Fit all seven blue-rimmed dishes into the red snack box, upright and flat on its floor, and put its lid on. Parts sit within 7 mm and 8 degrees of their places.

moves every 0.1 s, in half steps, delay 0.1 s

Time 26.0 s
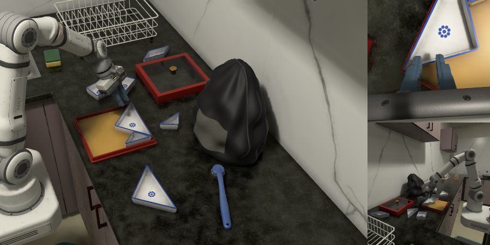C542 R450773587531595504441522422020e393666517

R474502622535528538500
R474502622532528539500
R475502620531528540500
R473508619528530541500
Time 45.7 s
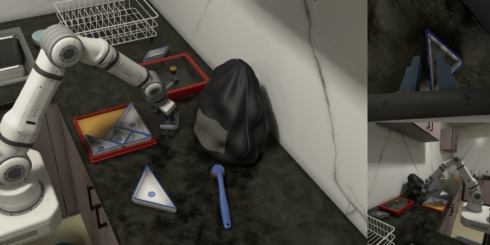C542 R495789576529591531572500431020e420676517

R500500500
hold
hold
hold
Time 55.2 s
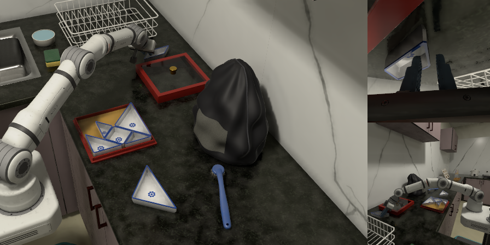C542 R467788688516577562403500525020e416725569

R500498500500500500480
hold
hold
hold
hold
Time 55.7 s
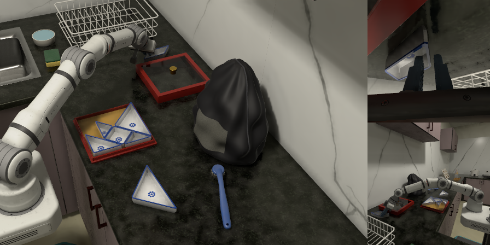C542 R467788688516577562403500525006e417725569

hold
hold
hold
R500482500
R499462497500502500500
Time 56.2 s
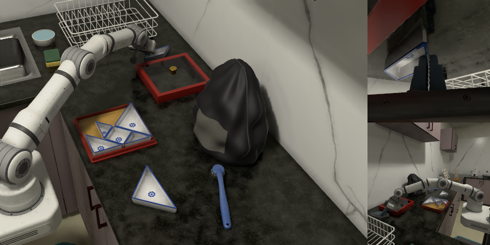C542 R467787688516577562403500525003e416725569

R494430481501514498500
R488412462501528498500
R478416437500534500500
R471442416500536500500
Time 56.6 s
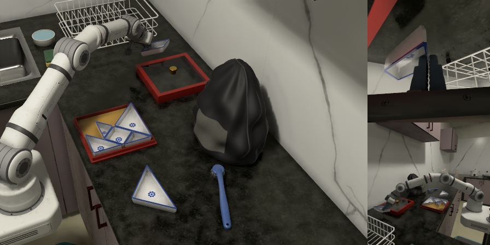C542 R464771678528576558410500543003e411708563

R465468401500538500500
R460478392498540499500
R458488389498540499500
R459494387498540499500
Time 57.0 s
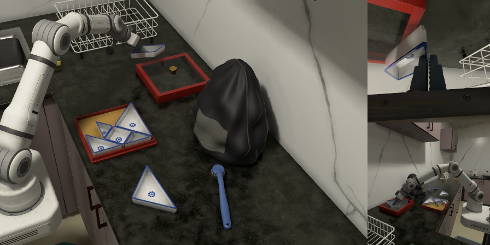C542 R456766656544576548426500567003e400687550

R456498383497542501500
R454500378497544501500
R453500375498544499500
R454500374498544499500
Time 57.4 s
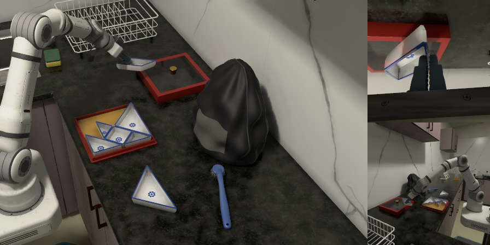C542 R446766631556576533449500586003e391675537

R452500373500544500500
R452502373498546499500
R452500373498546499500
R451500375497546501500
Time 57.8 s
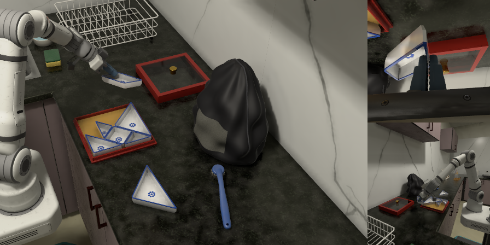C542 R438766608563576517475500597003e384668525

R451500372497546501500
R448502373498544499500
R449506375498544499500
R451514379497544501500
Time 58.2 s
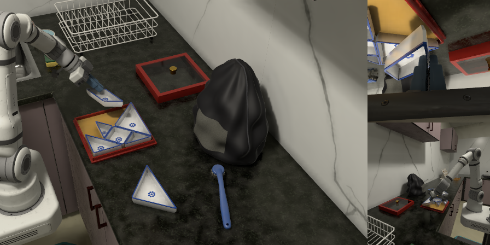C542 R426767579565576494510499600003e379663513

R462534402497540501500
R472548432497534501500
R484548465497524501500
R494534486498514499500
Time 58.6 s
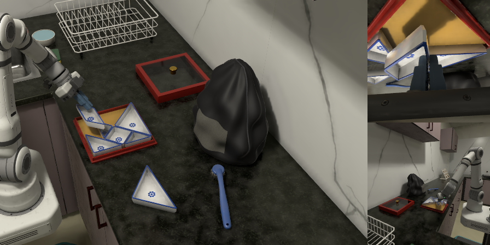C542 R421776567561576480530500595003e378663514

R499518497500506500500
R500506500
hold
hold
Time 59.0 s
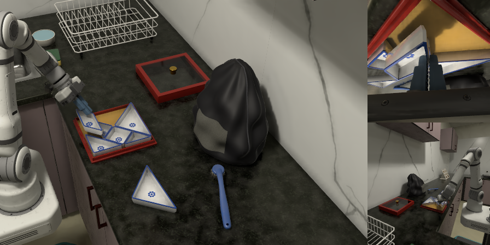C542 R421777567561576480532500595003e378664517

R500504500
R500508500500502500500
R500514500
R499518502
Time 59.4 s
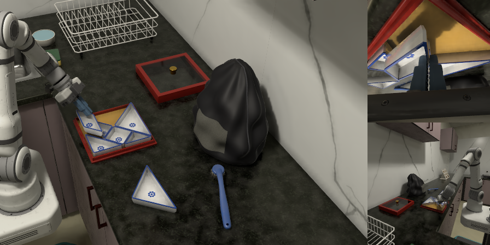C542 R421780567561577479533500595003e378664518

R498520499
R498520499
R500520500
R500518500
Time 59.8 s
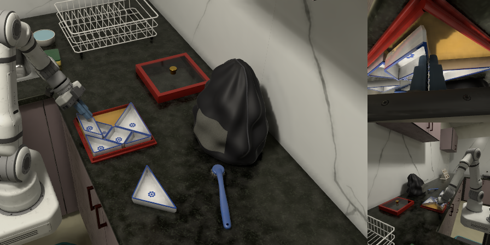C542 R421784567561577479532500595003e379666522

R500516500
R500512500
R500508500
R500504500
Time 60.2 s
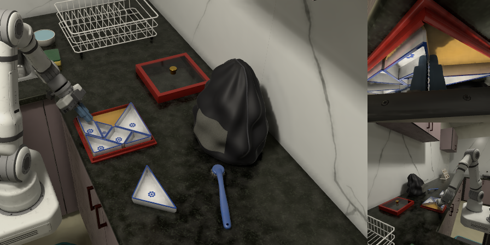C542 R421786567561577479532500595003e379667524

hold
hold
R500502500500500500518
hold
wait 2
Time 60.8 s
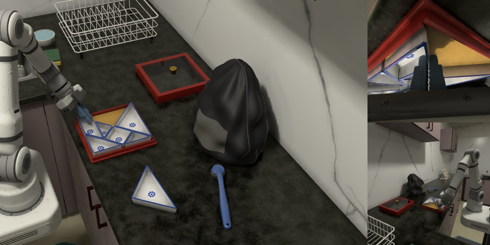C542 R421787567561577479533500595015e379667525

hold
hold
hold
hold
R501482498
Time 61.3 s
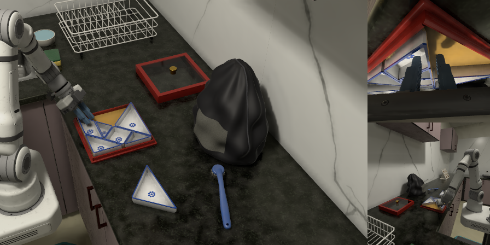C542 R421787567561577479532500595021e379667525

R502464496499498502500
R512446486489486508500
R523440471477474515500
R541448454468464520500
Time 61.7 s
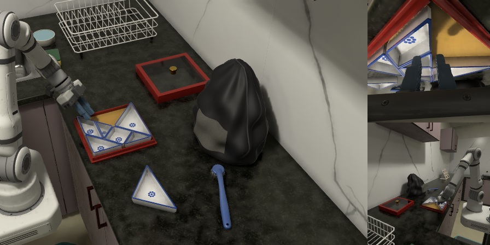C542 R425776563558579478520512597021e379663514

R553462439466458523500
R560480434465456525500
R561488432466456523500
R561496432466456523500
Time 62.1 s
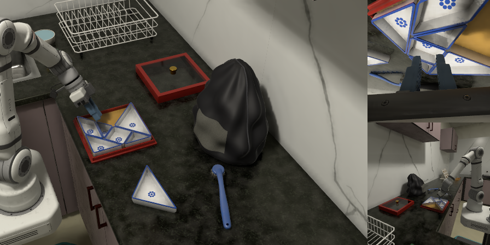C542 R436772551552582476490534594021e381660502

R562498431468454524500
R562500431469454527500
R562500431469454525500
R562500431469454525500
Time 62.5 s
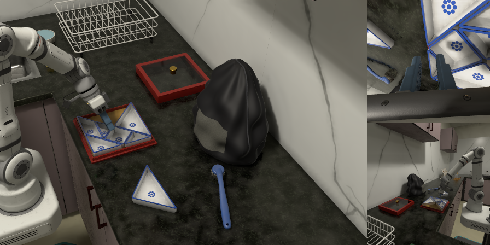C542 R449772536545585473454548575021e382660496

R562500431471452526500
R562500431473452527500
R562500431473452527500
R563500433473452527500
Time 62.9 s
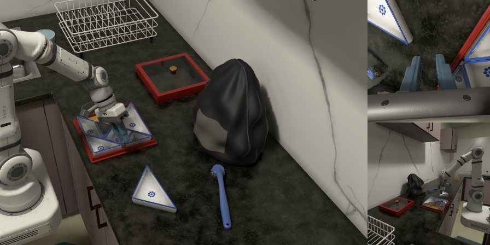C542 R463772520538588470421547540021e385660494

R563500433475452528500
R564500431477450529500
R564500431478450527500
R564500431479450528500
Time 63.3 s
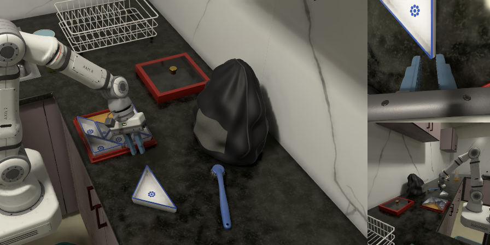C542 R475772507532589468407535507021e392661494

R562504431479450528500
R561512432481450529500
R556524439481452529500
R543538455485458526500
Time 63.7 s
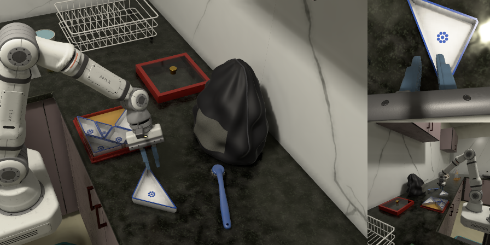C542 R487774493525590465406514470021e403663493

R525546472486464522500
R511540488490474515500
R502526496495484509500
R497512501498492504500
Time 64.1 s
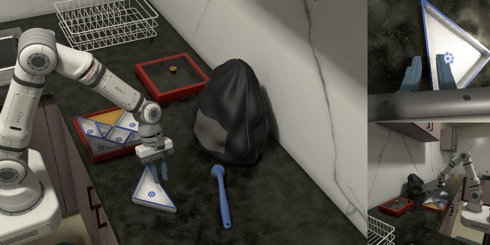C542 R491782489520591463413500451021e412666494

R497504501
hold
hold
R503508499
R504518500
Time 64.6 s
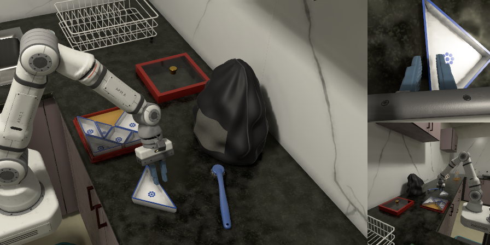C542 R491783489521591463413500450021e413667494

R504526500
R503526499501500498500
R501520498
R500512500
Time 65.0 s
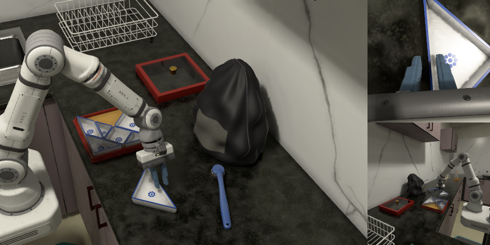C542 R491788489521591464413500450021e416668495

R500506500
hold
hold
R500498500500500500480
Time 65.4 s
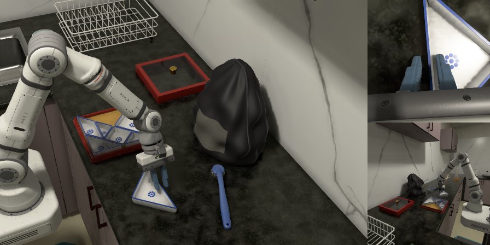C542 R491789489521591464413500450021e417669495

hold
hold
hold
R500500500
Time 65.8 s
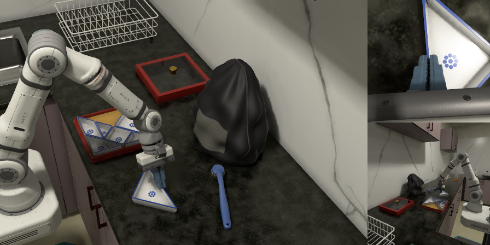C542 R491789489521591464413500450003e417669495

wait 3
R500484500
R499464502500498500500
R493432514500486500500
R482412531500472500500
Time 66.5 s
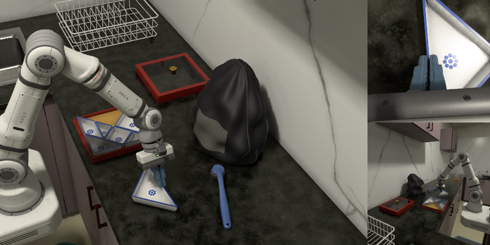C542 R491782490523591465415500447003e411666494

R466416559500462500500
R450438580500460500500
R442462596500458500500
R439478603500458500500
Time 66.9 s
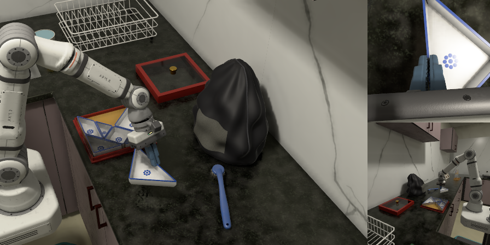C542 R482768505532590472433501425003e394661493

R436490604500458500500
R435496606499456502500
R435498606501456503500
R435500606502456501500
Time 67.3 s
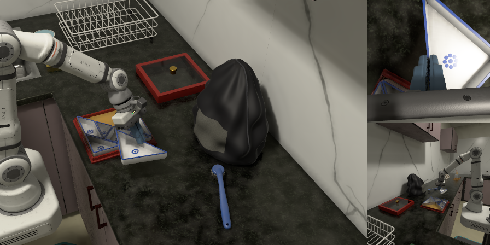C542 R470767525539590481456500410003e385660493

R434502608502458501500
R434502608500458500500
R434500608499456502500
R434500608501456503500
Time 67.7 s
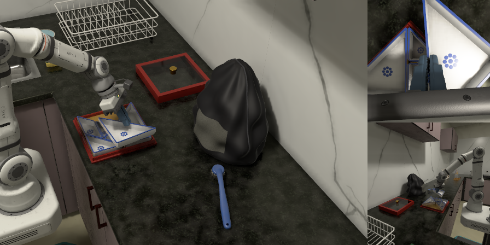C542 R455767549543590495489500401003e382659494

R434500608502458501500
R434504608502458501500
R432510607500456500500
R435518602500458500500
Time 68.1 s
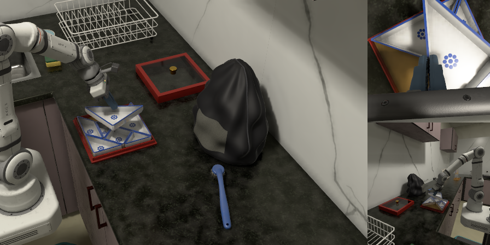C542 R442767569542591507516500401003e382660500

R450536580502462501500
R466550554501468503500
R482548527499478502500
R492534512500488500500
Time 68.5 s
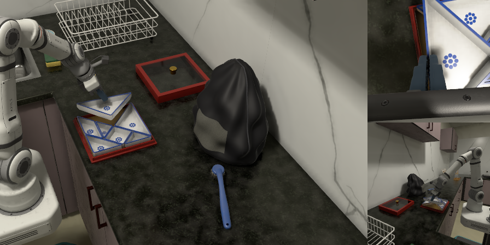C542 R433776584538591518541500409003e384662508

R499516502500494500500
R501504498500498500500
hold
hold
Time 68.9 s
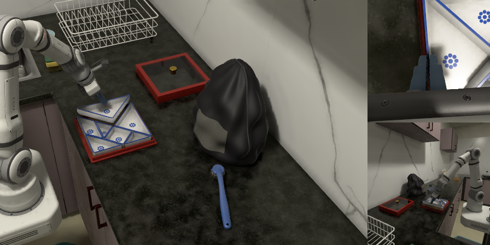C542 R433778584538591519544501410003e384662509

R500504500498500499500
R501510503
R501518503498500499500
R502522501
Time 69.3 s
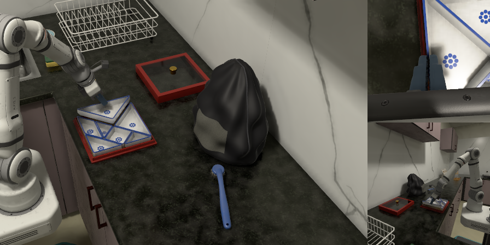C542 R433781585538591518544500410003e385663512

R501524498
R500524500
R500520500
R498516499
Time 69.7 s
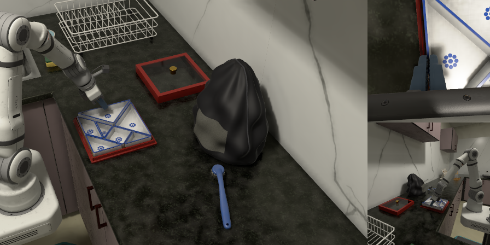C542 R433786585538591518544499410003e387664515

R498510499
R500506500
hold
hold
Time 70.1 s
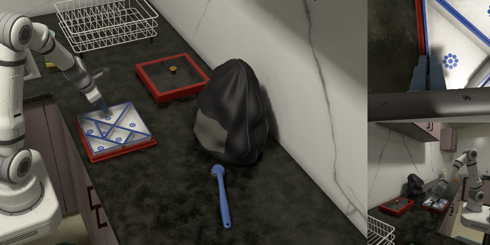C542 R433787585538591518544499410003e387665517

R500500500500500500517
hold
hold
hold
hold
